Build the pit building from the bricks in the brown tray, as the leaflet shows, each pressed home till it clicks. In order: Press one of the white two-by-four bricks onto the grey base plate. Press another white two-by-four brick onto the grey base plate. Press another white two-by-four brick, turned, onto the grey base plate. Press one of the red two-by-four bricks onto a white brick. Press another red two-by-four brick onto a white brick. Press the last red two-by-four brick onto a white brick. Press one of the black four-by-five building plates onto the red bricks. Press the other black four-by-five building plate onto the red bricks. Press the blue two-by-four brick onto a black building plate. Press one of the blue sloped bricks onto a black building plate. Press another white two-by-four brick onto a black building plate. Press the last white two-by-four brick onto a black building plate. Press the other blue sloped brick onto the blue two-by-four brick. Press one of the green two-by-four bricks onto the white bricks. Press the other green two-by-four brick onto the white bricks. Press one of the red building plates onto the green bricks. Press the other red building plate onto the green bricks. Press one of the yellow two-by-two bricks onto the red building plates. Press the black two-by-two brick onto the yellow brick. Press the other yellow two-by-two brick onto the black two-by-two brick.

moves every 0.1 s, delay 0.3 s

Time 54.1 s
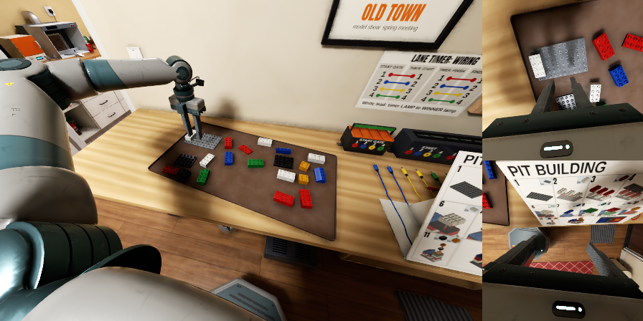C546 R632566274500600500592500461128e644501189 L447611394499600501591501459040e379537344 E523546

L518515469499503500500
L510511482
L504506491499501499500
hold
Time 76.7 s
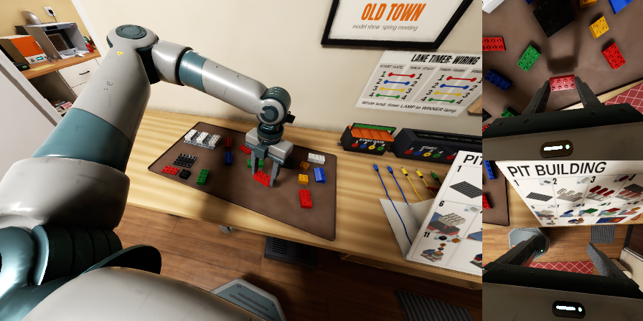C546 R632566274500600500592500461128e644501189 L512614344500600500574499433062e428527363 E523546

L447496546501523500500
L447497546501523501500
L447497546501523501500e458509485
L447498546501523501500e460509484
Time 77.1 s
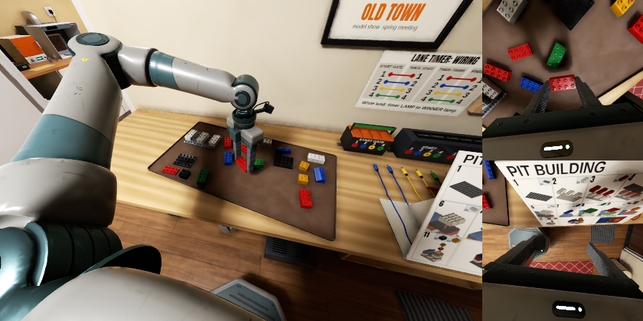C546 R632566274500600500592500461128e644502189 L497612358501600499557499418062e412529360 E523546

L447498546501523500500e464508484
L447498545501523500500
L448498545501523500500
L448499546501522501500
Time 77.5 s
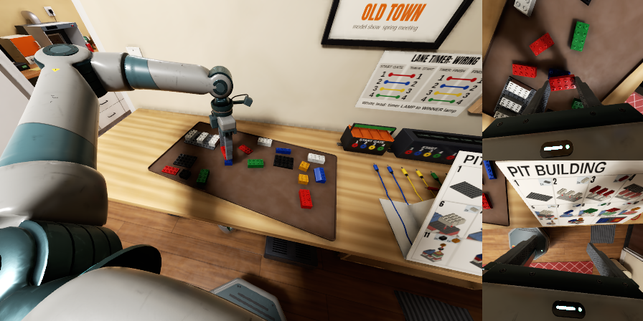C546 R632566274500600500592500461128e644502189 L480612374500600499533499406062e397533355 E523546

L448500546501522501500
L448500546501523501500e486507492
L448501545501523500500e490504494
L451502543501522500500
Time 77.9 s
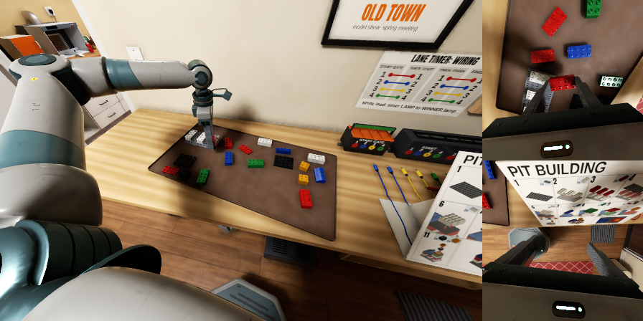C546 R632566274500600500592500461128e644502189 L460611391500600499504499400062e385538349 E523546

L455503540501520500500
L464505532501516501500
L474506523501511501500
L485505513501507501500
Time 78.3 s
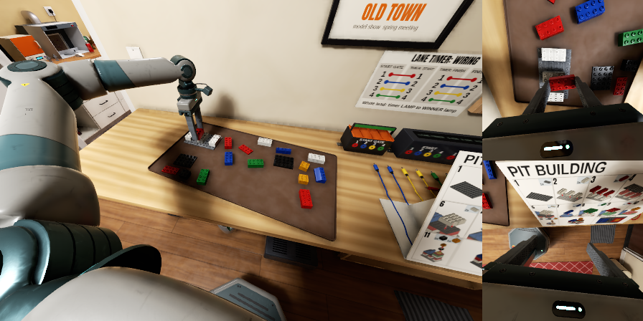C546 R632566274500600500592500461128e644501189 L444612406501600499479499402062e382539347 E523546

hold
hold
L500499499501500500500
L500499499
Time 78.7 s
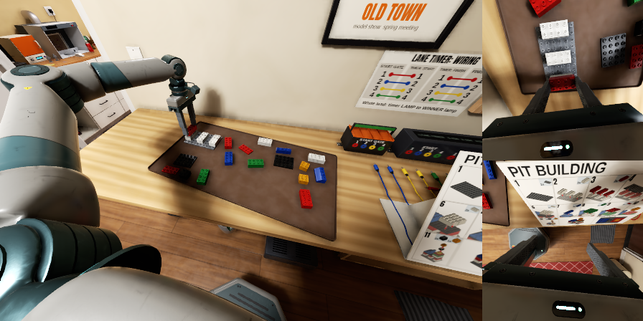C546 R633566274500600500592500461128e644501189 L435614413500600499467499406062e382541347 E523546

hold
L500499499
L501501499
L501503499
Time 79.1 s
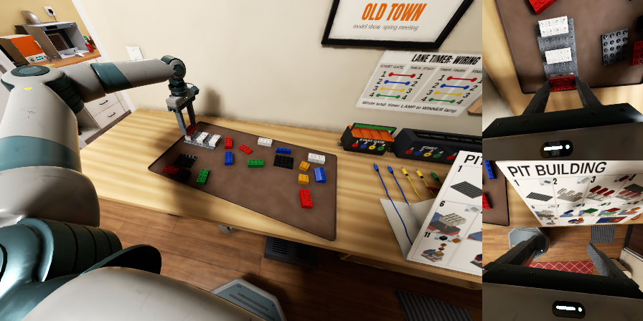C546 R632566274500600500592500461128e644501189 L435614414500600500466500406062e382541347 E523546

L501504499
L500505499
L500506499
L500509499
L499514499
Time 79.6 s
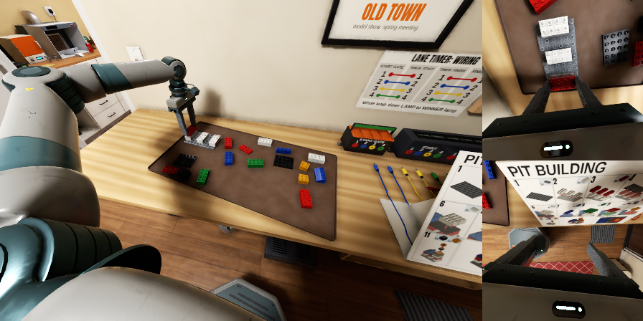C546 R632566274500600500592500461128e644501189 L435615414500600500466500406062e382541347 E523546

L499516499
hold
hold
L499513499
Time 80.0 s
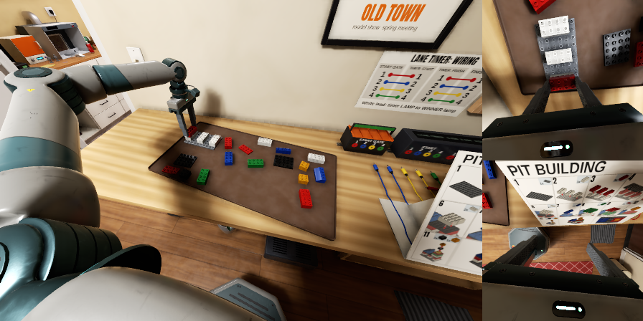C545 R632566274500600500592500461128e644501190 L435616414500600501466501406062e382542348 E523546

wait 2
L499507499
L499502499
L499500499
L499499499500500500510
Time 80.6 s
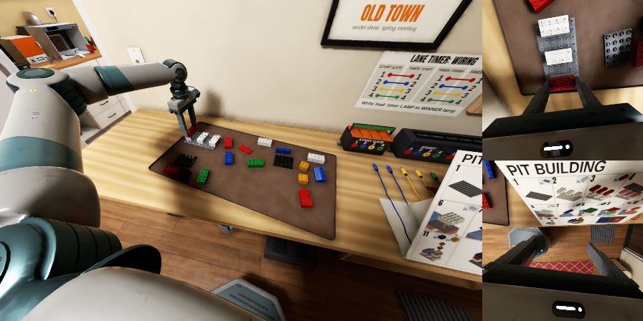C545 R633566274500600500592500461128e644501191 L435617415500600500466500406062e382543348 E523546

hold
hold
hold
L501497498
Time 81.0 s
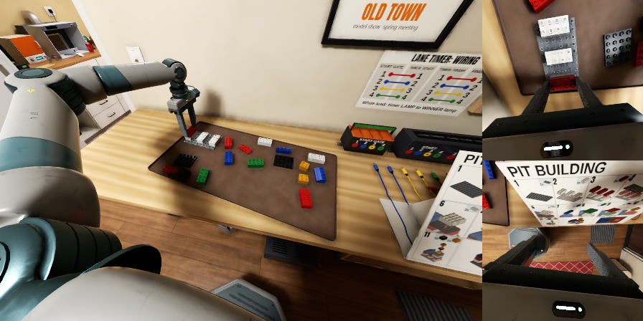C546 R633565274500600500592500461128e644501189 L435616414500600500466500406072e382542347 E523546

L503487498500499500500e504493502
L509477496500498500500e506487502
L526477491500493500500
L545483485500489500500
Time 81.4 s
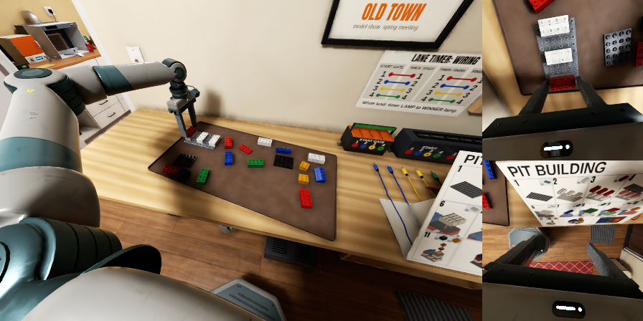C546 R632565274500600500592500461128e644501189 L435616414500600500466500406072e382542347 E523546

L559493482500486500500
L564499481500484500500
L565505480500483499500e535495519
L564509479500484499500e538495519
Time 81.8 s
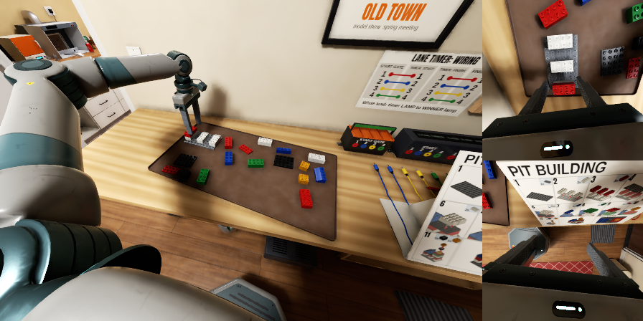C546 R633565274500600500592500461128e644501189 L445610411500600500474500403072e385538348 E523546

L560512480499485499500e539495518
L554513482499487499500e536500516
L541514486500489499500
L528514490500493500500
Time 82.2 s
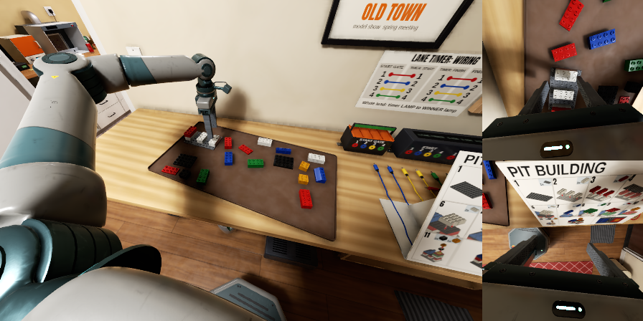C546 R632566273500600500592500461128e644501189 L466612405500600501493501400072e395537354 E523546

L515510494500496500500
hold
hold
hold
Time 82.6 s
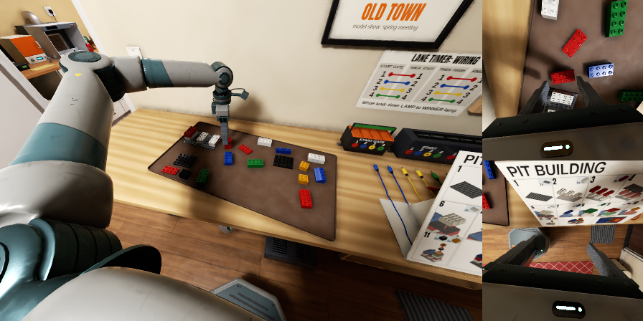C546 R632566273500600500592500461128e644501189 L480617400499600500505500400072e406537359 E523546

hold
L499501500500500499503
L500503500
L500508500
L500511499
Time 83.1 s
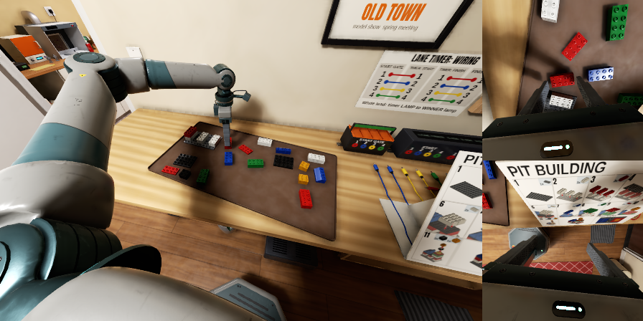C546 R632566273500600500592500461128e644501189 L481618400500600500505500400072e407537359 E523546

L499513499
L499511499
L499507499
hold
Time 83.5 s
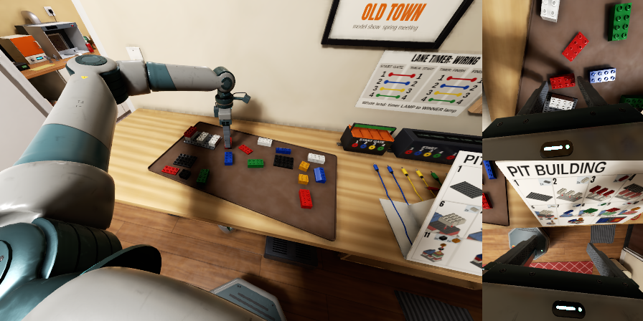C546 R632566273500600500592500461128e644501189 L481621400500600500506500400075e407539360 E523546

hold
L499499499500500500460
L499499499500500500460
L499499499500500500460
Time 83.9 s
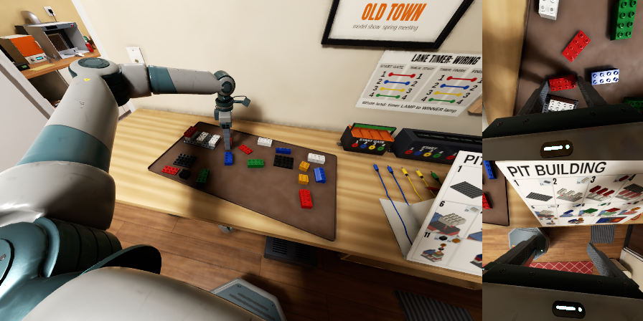C546 R632566273500600500592500461128e644501189 L481623400500600500506500400075e407540360 E523546

L500499500500500500490
L500499500500500500490
L500499499500500500490
hold
hold
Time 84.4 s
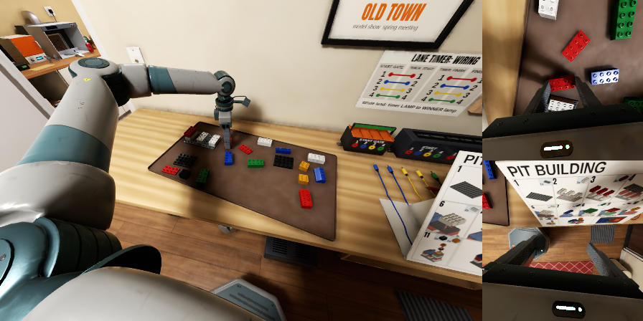C546 R632566273500600500592500461128e644501189 L481623400500600500506500400062e407540360 E523546

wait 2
L497486500501501500500
L493472501501502500500
L479463505500508500500e486484492
L463464508500513500500e478486489
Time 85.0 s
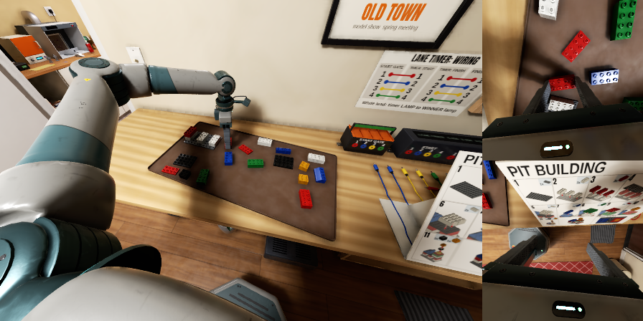C546 R632566273500600500592500461128e644501189 L481623400500600500506500400062e407540360 E523546

L449473512500519500500e470492486
L442485514500521500500
L442497514500521500500
L447505513500519501500
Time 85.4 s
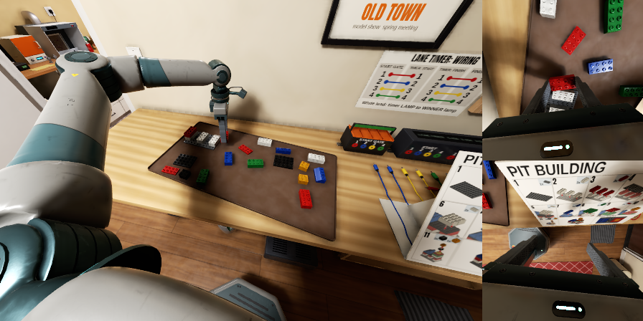C546 R632566273500600500592500461128e644502189 L473612402500600500496500400062e399536356 E523546

L460511510500515501500
L472513506500510501500
L485510503
hold
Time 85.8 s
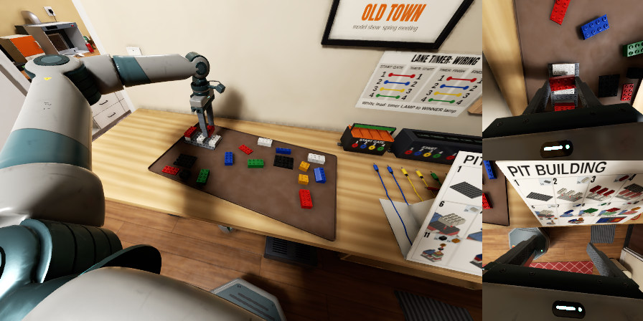C546 R632566273500600500592500461128e644502189 L455611407501600500472500404062e390539351 E523546

L498501500500501500500
hold
hold
hold
